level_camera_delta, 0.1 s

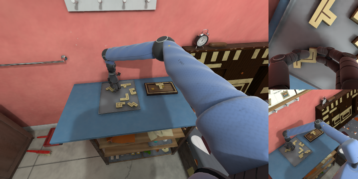R -191 714 771, -1 100 -1, 67 0 -74, 18, tips 0 -21 159, 15 19 160, -15 19 160. Base. Camera 732, 0 68 73, 100 0 0

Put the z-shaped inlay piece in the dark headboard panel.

R500500500500500500497t500500499i500500499m500499499 B500500500
